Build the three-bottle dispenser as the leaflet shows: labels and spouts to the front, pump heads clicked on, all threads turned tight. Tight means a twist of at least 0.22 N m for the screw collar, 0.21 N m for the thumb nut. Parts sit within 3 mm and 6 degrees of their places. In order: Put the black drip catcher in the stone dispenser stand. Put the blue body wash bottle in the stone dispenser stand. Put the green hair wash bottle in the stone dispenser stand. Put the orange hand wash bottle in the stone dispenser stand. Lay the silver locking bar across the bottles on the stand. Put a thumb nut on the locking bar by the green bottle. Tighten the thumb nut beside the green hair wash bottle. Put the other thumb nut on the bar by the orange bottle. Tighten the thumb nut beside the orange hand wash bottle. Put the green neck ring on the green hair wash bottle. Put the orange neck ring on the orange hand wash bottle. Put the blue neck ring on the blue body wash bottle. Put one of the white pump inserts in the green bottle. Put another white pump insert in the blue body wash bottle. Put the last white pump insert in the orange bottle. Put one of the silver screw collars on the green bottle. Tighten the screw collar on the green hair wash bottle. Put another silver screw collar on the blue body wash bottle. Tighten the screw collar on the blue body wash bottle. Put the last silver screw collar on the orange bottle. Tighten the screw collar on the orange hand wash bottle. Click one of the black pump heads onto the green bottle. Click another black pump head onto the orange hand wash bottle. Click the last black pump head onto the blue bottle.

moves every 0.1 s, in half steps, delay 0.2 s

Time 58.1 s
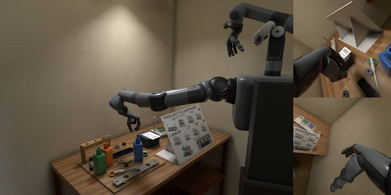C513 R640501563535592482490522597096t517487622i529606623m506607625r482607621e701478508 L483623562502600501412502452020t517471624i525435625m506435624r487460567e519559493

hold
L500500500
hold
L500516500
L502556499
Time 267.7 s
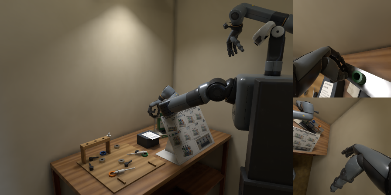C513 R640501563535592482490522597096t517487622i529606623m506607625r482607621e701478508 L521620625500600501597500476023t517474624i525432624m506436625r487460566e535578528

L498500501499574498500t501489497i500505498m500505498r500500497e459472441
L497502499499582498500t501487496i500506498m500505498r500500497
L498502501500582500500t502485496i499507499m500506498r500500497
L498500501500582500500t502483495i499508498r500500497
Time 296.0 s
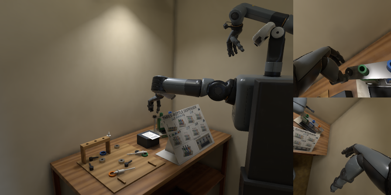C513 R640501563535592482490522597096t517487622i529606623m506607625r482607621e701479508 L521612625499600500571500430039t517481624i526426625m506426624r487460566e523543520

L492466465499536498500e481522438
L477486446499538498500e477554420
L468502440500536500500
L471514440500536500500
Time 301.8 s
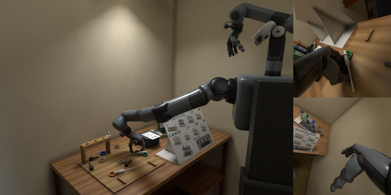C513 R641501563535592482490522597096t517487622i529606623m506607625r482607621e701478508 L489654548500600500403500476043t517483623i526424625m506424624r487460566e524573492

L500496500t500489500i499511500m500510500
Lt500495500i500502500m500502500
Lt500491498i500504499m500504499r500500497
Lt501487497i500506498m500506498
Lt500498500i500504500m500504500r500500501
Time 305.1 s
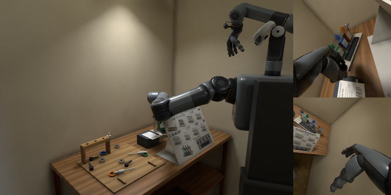C513 R640501563535592482490522597096t517487622i529606623m506607625r482607621e701478508 L530619591500600499474499404022t517471623i525432624m506433624r487458557e523566479

L560476564500462500500
L558474565501462502500
L560474564503462501500
L562476562502462499500
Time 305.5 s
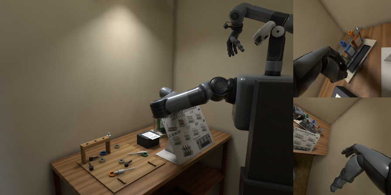C513 R640501563535592482490522597096t517487622i529606623m506607625r482607621e701478508 L543615605500600499502499400022t517471623i525432624m506433624r487458557e522568491

L560476564502462499500
L560474564503462501500
L560474564500462500500
L561474561500462500500
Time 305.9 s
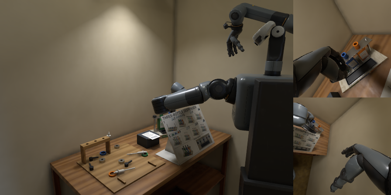C513 R640501563535592482490522597096t517487622i529606623m506607625r482607621e701478508 L556610619500600500531500405022t517471623i525432624m506433624r487458557e524568511

L562472562502462499500
L565472563502464499500e567510597
L565474563503464501500e572500594
L562484562503464501500e582502587
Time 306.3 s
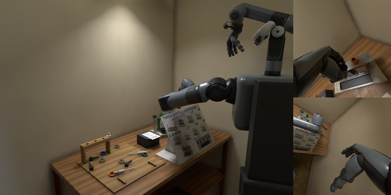C513 R640501563535592482490522597096t517487622i529606623m506607625r482607621e701478508 L569604633501600499557499418022t517471623i525432624m506433624r487458557e535571533

L561498561500464500500e591504579
L549526547500464500500
L534554530503466501500
L516560514503476501500
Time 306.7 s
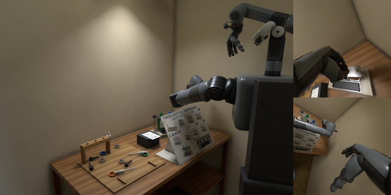C513 R641501563535592482490522597096t517487622i529606623m506607625r482607621e701478508 L582603646500600499578499437022t517471623i525432624m506433624r487458557e553571552

L504548502503486501500
L497526499
L499510498500498500500
hold
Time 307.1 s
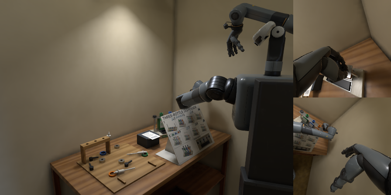C513 R641501563535592482490522597096t517487622i529606623m506607625r482607621e701478508 L585615649500600500587500451022t517471623i525432624m506433624r487458557e564575557

hold
hold
hold
L497504499
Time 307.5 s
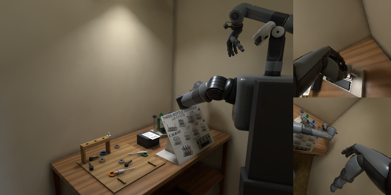C513 R641501563535592482490522597096t517487622i529606623m506607625r482607621e701478508 L585615649500600500587500451022t517471623i525432624m506433624r487458557e564576557

L496510500
L498510501
L498508501
L500510500
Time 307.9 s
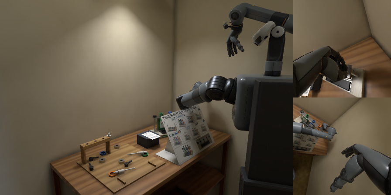C513 R640501563535592482490522597096t517487622i529606623m506607625r482607621e701478508 L584616649500600500587500451022t517471623i525432624m506433624r487458557e564576557

L500512500
L500508500
hold
hold
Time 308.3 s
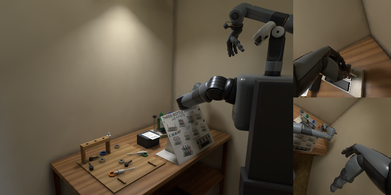C513 R641501563535592482490522597096t517487622i529606623m506607625r482607621e701478508 L584618649500600500587500451022t517471623i525432624m506433624r487458557e565577557

hold
L500496500
L499488498
L500488500
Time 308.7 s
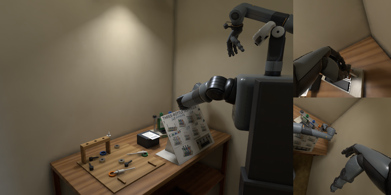C513 R641501563535592482490522597096t517487622i529606623m506607625r482607621e701478508 L584618649500600500587500451022t517471623i525432624m506433624r487458557e565577557

hold
hold
hold
hold
L497504499
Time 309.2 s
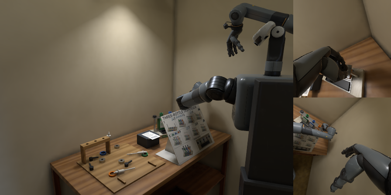C513 R641501563535592482490522597096t517487622i529606623m506607625r482607621e701478508 L584616649500600500587500451022t517471623i525432624m506433624r487458557e565576557

L497508499
L497508499
L499506498
L499508498
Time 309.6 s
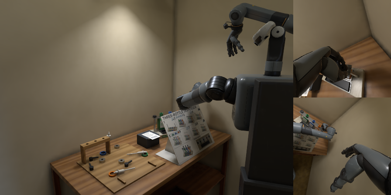C513 R640501563535592482490522597096t517487622i529606623m506607625r482607621e701478508 L584618649500600500587500451022t517471623i525432624m506433624r487458557e564577557

L500512500
L500510500
hold
hold
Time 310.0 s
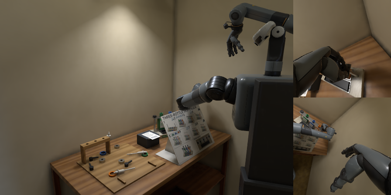C513 R641501563535592482490522597096t517487622i529606623m506607625r482607621e701478508 L584620649500600500587500451022t517471623i525432624m506433624r487458557e565577556

hold
L500506500
L500512500
L500510500
hold
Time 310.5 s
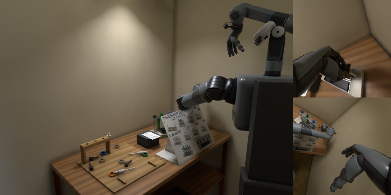C513 R641501563535592482490522597096t517487622i529606623m506607625r482607621e701478508 L584620649500600500587500451022t517472623i525433624m506433624r487458557e565578556

hold
L498498501
L500490500
L500490500
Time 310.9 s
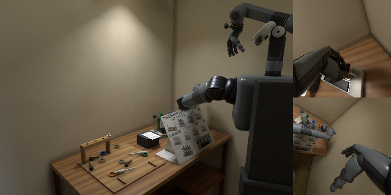C513 R641501563535592482490522597096t517487622i529606623m506607625r482607621e701478508 L584620649500600500587500451022t517472623i525433624m506434624r487458557e565578556

hold
L499492498t501488497i500505499r500499499
hold
hold
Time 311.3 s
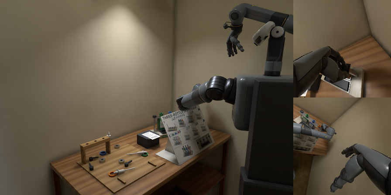C513 R640501563535592482490523597096t517487622i529606623m506607625r482607621e701478508 L584620649500600500587500451022t517472623i525433624m506434624r487458557e565578556

hold
Lt501490498i500505499m500504499
L501502502t501492498i500504499m500503499
L500502500
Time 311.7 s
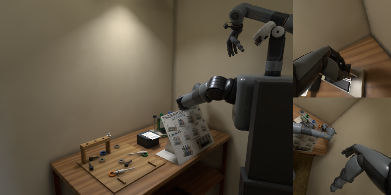C513 R640501563535592482490522597096t517487622i529606623m506607625r482607621e701478508 L584619649500600500587500451022t517471623i525432624m506433624r486457556e564577556

hold
Lt501492498
hold
hold
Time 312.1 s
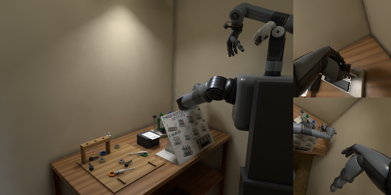C513 R641501563535592482490522597096t517487622i529606623m506607625r482607621e701478508 L584619649500600500587500451023t517472623i525432624m506433624r486457556e565577556

L498502501
L498506501
L500512500
L500514500t501490498
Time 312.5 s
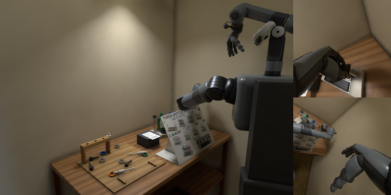C513 R641501563535592482490522597096t517487622i529606623m506607625r482607621e701478508 L584620649500600500587500451023t516472623i525433624m506433624r486457556e565577556

L498510501t501489497i500504499m500504499
Lt502488497i500505500
hold
Li500505499
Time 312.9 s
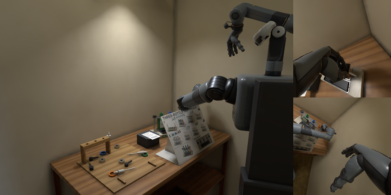C513 R641501562535592483490522597096t517487622i529606623m506607625r482607621e701478508 L584621649500600500587500451022t516472623i525433624m506434624r486457556e565578556

Lt501494498i500502499m500502499
Lt499500500i500500499m500501500
Lt500501500i500499500m500499500
Lt500501500i500498500m500498500
Lt500501500i500497500m500497500
Lt500501500
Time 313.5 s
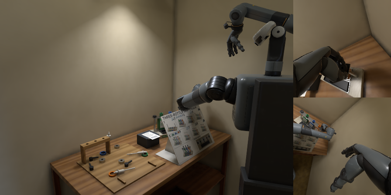C513 R641501563535592482490522597096t517487622i529606623m506607625r482607621e701478508 L584621649500600500587500451024t516474623i525432624m506433624r486457556e565578556

L500498500m500498500
hold
hold
hold
hold
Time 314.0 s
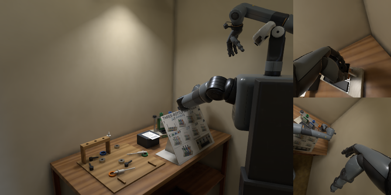C513 R640501563535592482490522597096t517487622i529606623m506607625r482607621e701478508 L584622650500600500587500451029t516476623i526430624m506430624r486457556e565578556

hold
L500498500
hold
L500498500
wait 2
L500500500500540500500e458492482
L500500500500572500500
L498500497500552500500t500501500r500501503
hold
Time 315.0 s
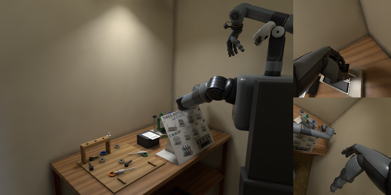C513 R641501563535592482490522597096t517487622i529606623m506607625r482607621e701478508 L584621650500600500581500441029t516476623i526430624m506430624r486457556e562577555

L500500500500504500500r500501504
Lt500501500r500501505
Lm500499501r500501505
Lr500501505
